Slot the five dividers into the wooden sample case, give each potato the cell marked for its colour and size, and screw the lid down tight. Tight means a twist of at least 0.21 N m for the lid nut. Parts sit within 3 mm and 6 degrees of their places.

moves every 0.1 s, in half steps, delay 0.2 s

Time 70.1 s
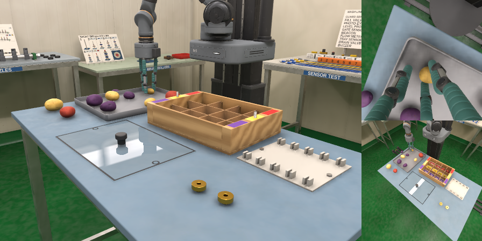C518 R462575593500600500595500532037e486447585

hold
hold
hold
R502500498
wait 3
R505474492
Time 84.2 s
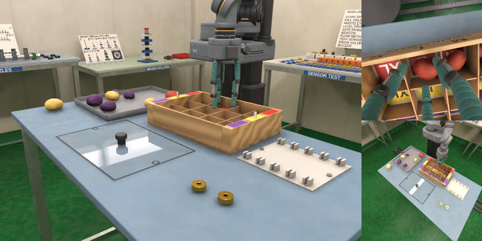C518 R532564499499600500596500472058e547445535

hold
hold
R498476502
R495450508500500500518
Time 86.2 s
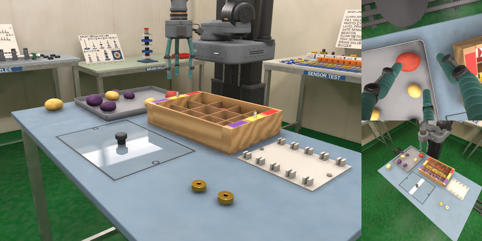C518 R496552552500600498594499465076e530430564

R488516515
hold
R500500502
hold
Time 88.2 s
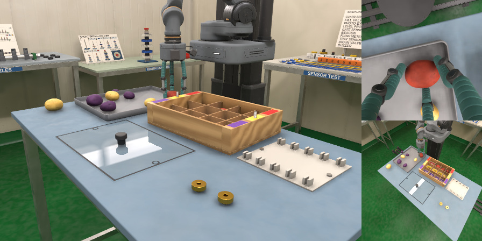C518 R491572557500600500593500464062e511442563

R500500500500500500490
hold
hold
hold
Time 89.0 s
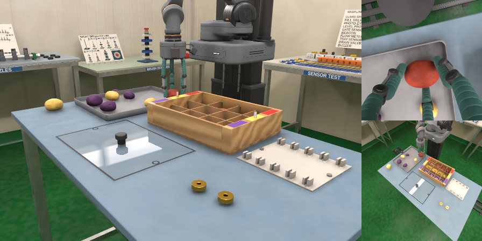C518 R491569557500600500593500464060e513441563

R546444433
R548456425
R551466419
R553474417
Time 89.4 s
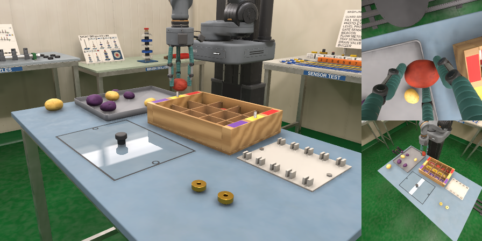C518 R499556545499600501593501464060e527433560

R555484416
R555492416
R553508417
R549524423e519526458
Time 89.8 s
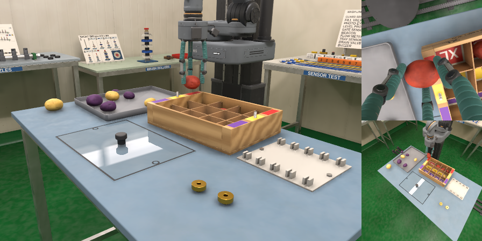C518 R510551528499600501593501464060e537432555

R536540446
R521548470
R507546487
R501536494498500500515
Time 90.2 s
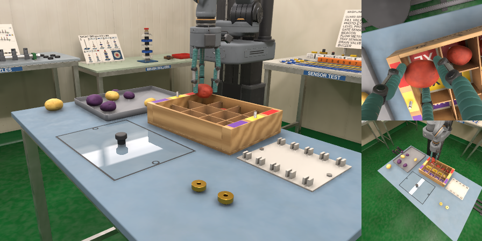C518 R519557514500600501593501464060e541437546

R500522498498500500506
R500508500
hold
hold
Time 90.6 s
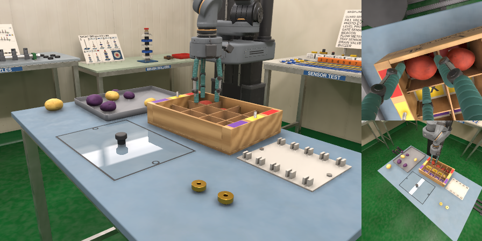C518 R520564513500600500593500464066e539441541

hold
R500476502
R494450503500500500490
R472444515
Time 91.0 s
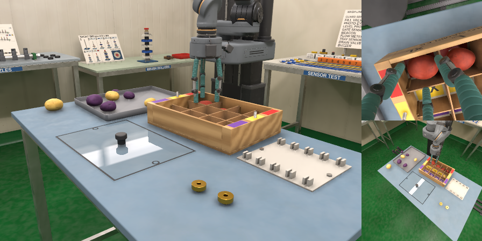C518 R519563513500600500593500464066e539441542

R449456529
R425474542
R410490551
R404500554
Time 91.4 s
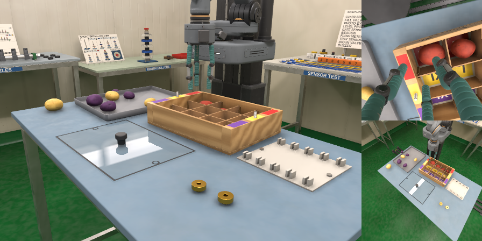C518 R512553517500600499593500464056e539436548

R404506552
R404512552e440516514
R404516552e434518513
R408518552
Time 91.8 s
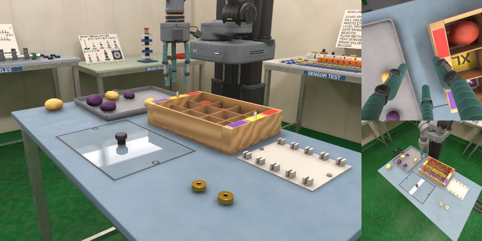C518 R491553529500600499593499464056e526435552

R412522547
R432524537
R457520524
R481510512
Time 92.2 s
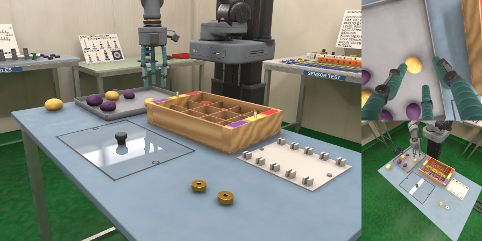C518 R472557540501600500593499464056e511439555

hold
hold
hold
R500520500
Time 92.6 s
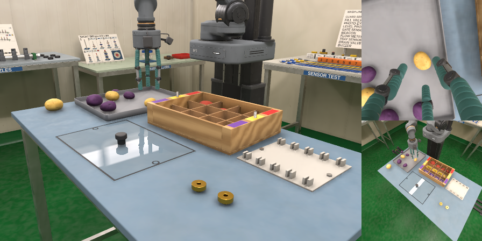C518 R468559542500600500593500464056e505441555

R500542500
R502550500
R502546500
R502540500
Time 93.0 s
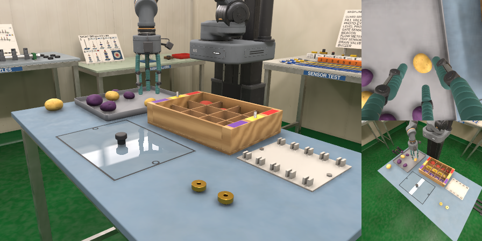C518 R468565542500600500593500464056e503443555

R500530500
R498516500
hold
R500500500
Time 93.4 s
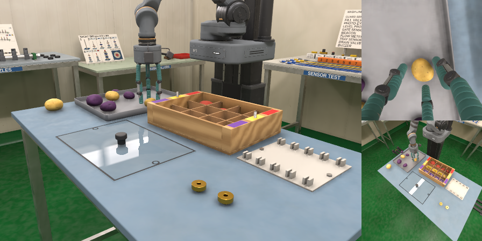C518 R469573542500600500593500464056e499449553

R500500500500500502460
R500502500500500500460
R500502500500500500460
R500500500500500500460
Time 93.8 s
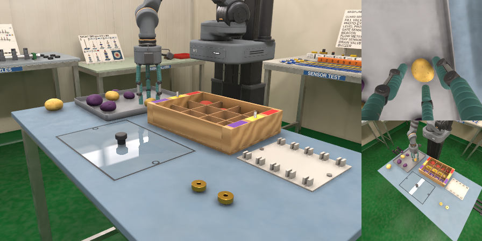C518 R469573542499600500593500464055e499449553

R502500500500500500460
R500500500500500500490
R500500500500500500490
R500500500500500500490
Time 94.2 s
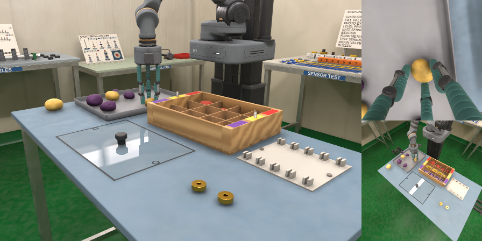C518 R469573542500600500593500464042e498449553

hold
hold
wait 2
R502472498
R507444493
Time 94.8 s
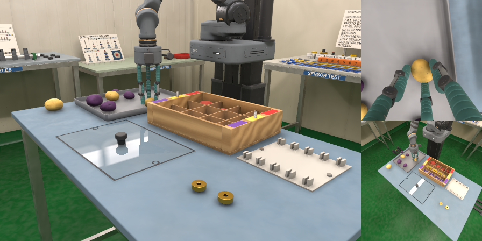C518 R469573542500600500593500464041e498449553

R520424478
R536420462
R550430445
R562446432
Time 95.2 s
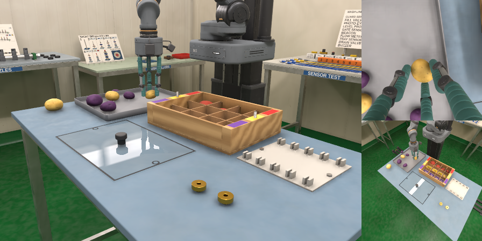C518 R471563540499600499593500464041e505443554

R569460425e566490481
R571470421
R573482421
R573490419
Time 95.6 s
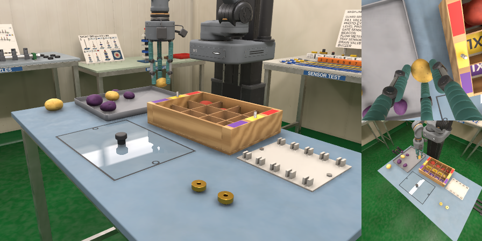C518 R483551526499600500593501464041e520437550

R573496421
R573500421
R573504419
R573510419
